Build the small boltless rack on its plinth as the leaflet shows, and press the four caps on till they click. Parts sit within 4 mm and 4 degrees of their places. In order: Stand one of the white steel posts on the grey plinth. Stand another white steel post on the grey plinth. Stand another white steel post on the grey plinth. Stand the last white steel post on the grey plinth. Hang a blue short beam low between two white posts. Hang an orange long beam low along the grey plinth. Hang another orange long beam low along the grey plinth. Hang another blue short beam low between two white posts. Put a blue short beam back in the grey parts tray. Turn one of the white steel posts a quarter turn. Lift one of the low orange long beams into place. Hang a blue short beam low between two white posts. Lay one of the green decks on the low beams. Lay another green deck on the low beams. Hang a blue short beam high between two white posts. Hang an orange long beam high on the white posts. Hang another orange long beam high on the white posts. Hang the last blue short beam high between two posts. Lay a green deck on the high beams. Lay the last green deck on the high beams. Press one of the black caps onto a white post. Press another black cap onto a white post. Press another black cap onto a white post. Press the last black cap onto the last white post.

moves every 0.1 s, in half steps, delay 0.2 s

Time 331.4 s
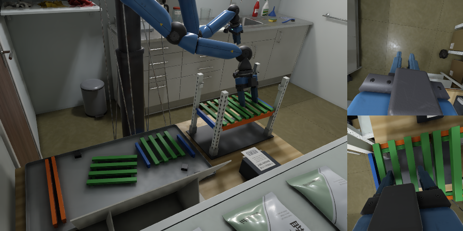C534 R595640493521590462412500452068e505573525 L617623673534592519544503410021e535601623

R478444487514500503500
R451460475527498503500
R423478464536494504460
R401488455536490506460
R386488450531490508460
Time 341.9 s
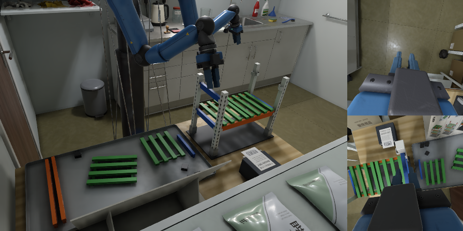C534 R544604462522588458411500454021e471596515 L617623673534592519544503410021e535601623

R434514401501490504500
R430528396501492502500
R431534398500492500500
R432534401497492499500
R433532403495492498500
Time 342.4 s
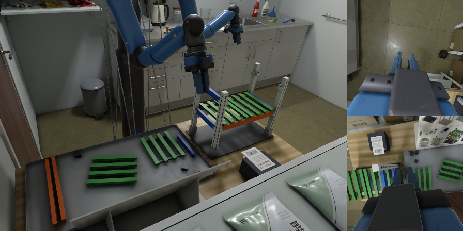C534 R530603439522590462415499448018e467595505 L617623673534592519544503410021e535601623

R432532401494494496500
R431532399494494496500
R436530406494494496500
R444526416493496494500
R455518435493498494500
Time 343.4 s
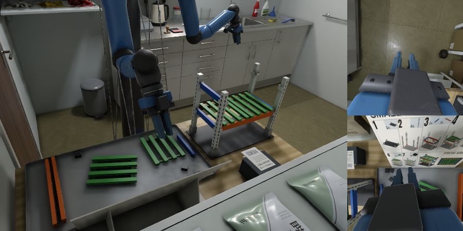C534 R500617396531585458420500440018e453593491 L617623673534592519544503410021e535601623

hold
R500500500
R500504500 L500504500
R500516500e500518500 L500516500e500516500
R501534502e500536500 L500534500e500534500
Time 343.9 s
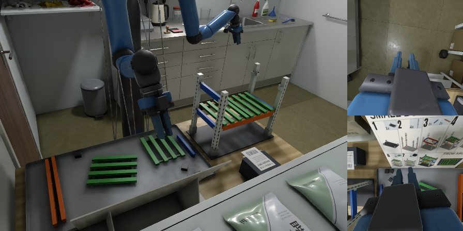C534 R500617396532585458420500440018e452593491 L617623673534592519544503410021e535601623

R501546502e499544503 L500546500e498544501
R500550500e499544503 L500550500e497542499
R500546500e499542503 L500546500e497542499
R500542500e500542500 L498540501e500540500
R500536500e500540500 L498536501e501540502
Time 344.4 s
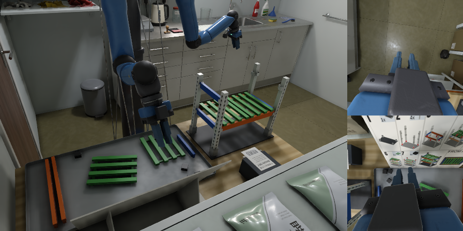C534 R500628396532585458420500440018e452604491 L617634673534592519544503410021e534612623

R498526501e501538497 L500526500e503538503
hold
hold
hold
hold
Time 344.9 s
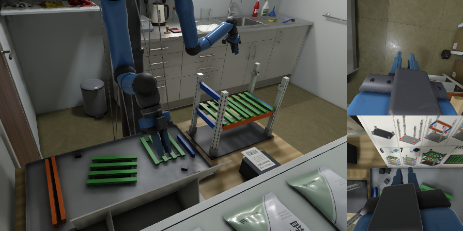C534 R500635396532585458420500440018e452611491 L617641673534592519544503410021e535619623

R500500500
R496502499
R480506497
R459514492502500499500
R435522485
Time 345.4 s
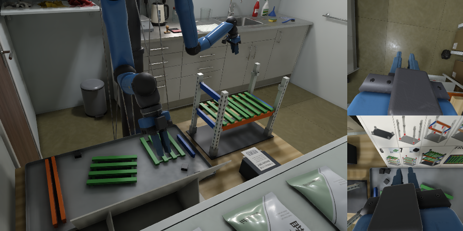C534 R499635396532585458420500439018e452611491 L617641673534592519544503410021e535619623

R413528483501502497500
R395532481501504496500
R386534480501504496500
R384534481501504496500
R384532479499504496500
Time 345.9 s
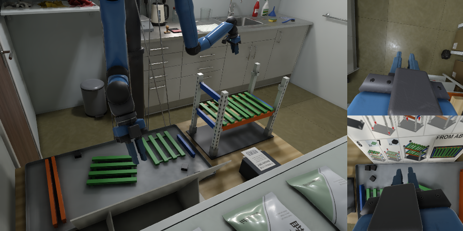C534 R477642392533585458419502441018e444613492 L617641673534592519544502410021e535619623

R384532479497506497500
R384532479495508498500
R382532481493508498500
R381530482490508497500
R382532481490508497500
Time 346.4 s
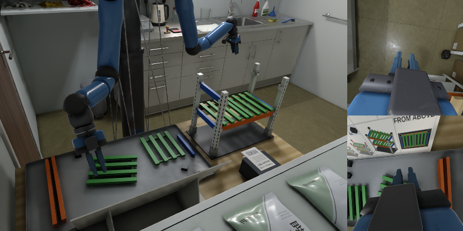C534 R441652386534582454416504446018e431613492 L617641673534592519544502410021e535619623

R389536483491510499500
R406540488492510501500
R428540490492508501500
R460538495
R485530499498502501500
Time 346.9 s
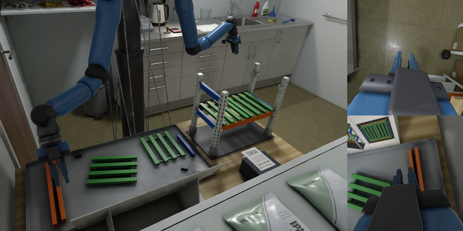C534 R415661382531577445413501451018e422612491 L617641673534592519544502410021e535619623

R496514499
hold
hold
R501500502
hold
hold
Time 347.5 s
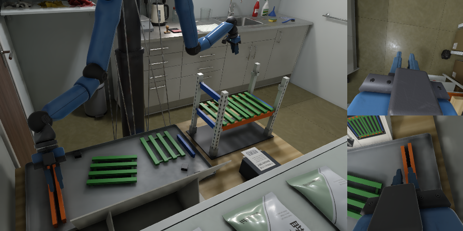C534 R412667382530577443412500453018e420611490 L617641673534592519544503410021e535619623

hold
R500500500
R502504499
R502510499
R502512499
R502510499
R502510499
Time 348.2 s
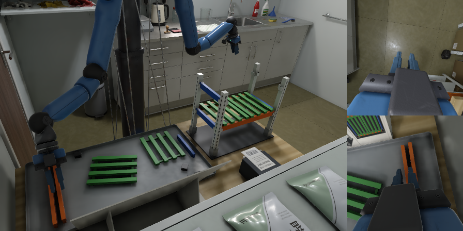C534 R412668382530577443412500453018e420611490 L617641673534592519544503410021e535619623

R500510500
R500510500
R500510500
R500512500
R498512501
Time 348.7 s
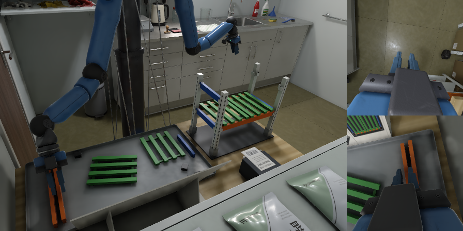C534 R412671382531577443412500453018e420610489 L617641673534592519544503410021e535619623

R498510501
R500508500
R500504500
hold
hold
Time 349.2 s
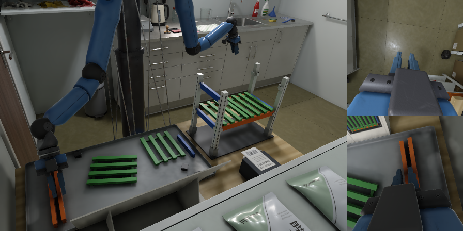C534 R412674381530577443412500453018e420610488 L617641673534592519544503410021e535619623

R500508500
R500516500
R500516500
R500512500498500501482
hold
R500500500500500500500
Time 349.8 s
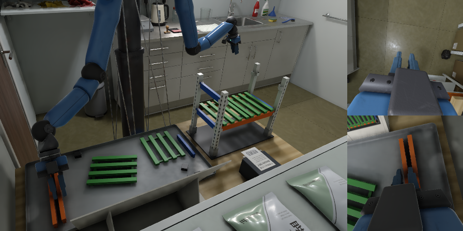C534 R412677382531577443412500453018e419609487 L617641673534592519544503410021e535619623

hold
R500500500
hold
R500498500
R501480502
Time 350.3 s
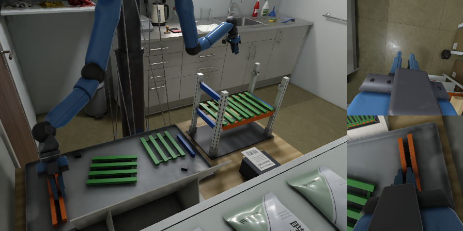C534 R412677381530576443412500453012e419609487 L617641673534592519544503410021e535619623

R500456500
R503430501
R514414508499496498500
R548412525501486496500
R582420543502476495500
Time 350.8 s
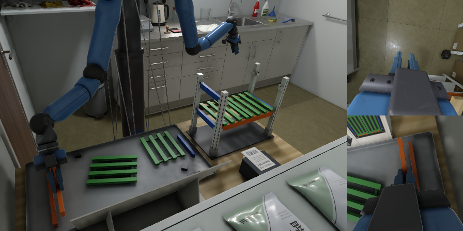C534 R413663382531576443412500452012e421612491 L617641673534592519544503410021e535619623

R603430554502470493500
R612436561499468492500
R614440567497468492500
R615440569497468492500
R613440570497466492500
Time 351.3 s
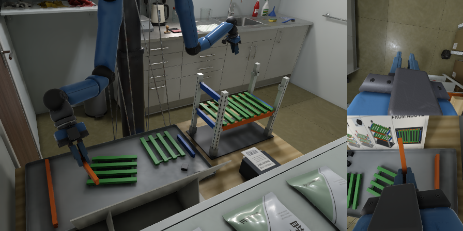C534 R437646395546575452425503434012e427616499 L617641673534592519544503410021e535619623

R612442572495466493500
R612444572495468493500
R612446574495468493500
R609446577493466494500
R609444577493466494500
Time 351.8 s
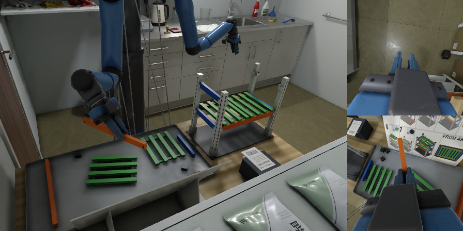C534 R470629416563570466450504413012e435620509 L617641673534592519544503410021e535619623

R607446578493468494500
R608446580493468494500
R606448580492466495500
R605448583492466495500
R605448583492466495500
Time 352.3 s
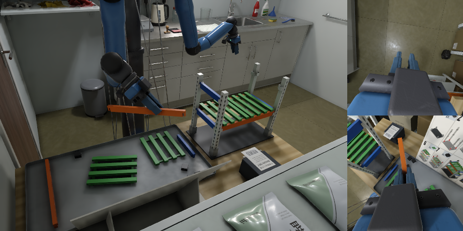C534 R496616435573565480475499403012e439621512 L617641673534592519544503410021e535619623

R605450583492466496500
R605454583493466498500
R606456585492466501500
R606460587491466503500
R604464587491466505500
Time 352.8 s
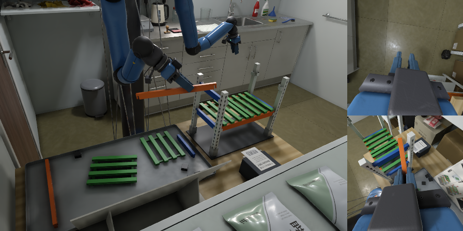C534 R528602459578563501509491401012e450619509 L617641673534592519544503410021e535619623

R603468590494468507500
R601472591495470508500
R600476593497472510500
R596482595500476511500
R591488592503480509500
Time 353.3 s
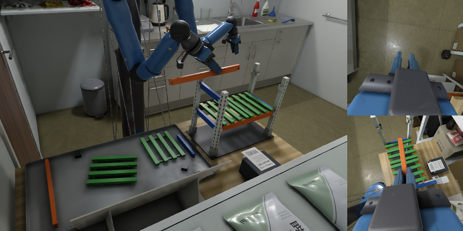C534 R555594483570569518537487408012e471612506 L617641673534592519544503410021e535619623

R584492589507486508500
R574496581510492505500
R563500573510496505500
R548500555510498503500
R533498537509500501500
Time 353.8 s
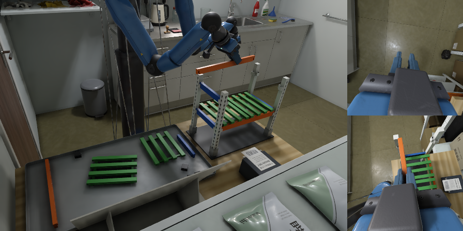C534 R577593506562572531548496412012e486604511 L617641673534592519544503410021e535619623

R516500520
hold
R500498500
hold
hold
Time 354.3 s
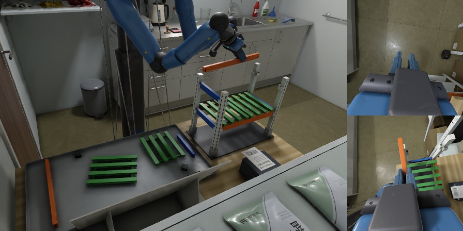C534 R582593511561571533548500412012e489603513 L617641673534592519544503410021e535619623

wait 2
R498510501502502499500
R498524501
R496530499
R493528498
R495526498
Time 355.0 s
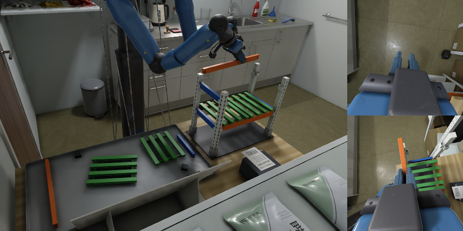C534 R582597511562571534547500412012e486605514 L617641673534592519544503410021e535619623

R497526499
R500534500496500508500
R503542501492500514500
R503530503493500511500
R501516502
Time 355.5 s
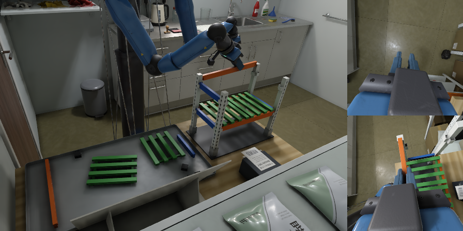C534 R581605511559574532547501412012e484607515 L617641673534592519544503410021e535619623

R498510501
R497512499
R497512499
R500512500
R500510500
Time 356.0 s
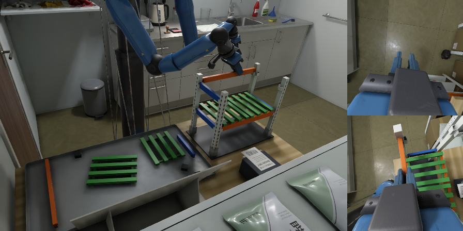C534 R581610511557576531547500412012e483607516 L617641673534592519544503410021e535619623

R500506500
hold
hold
hold
hold
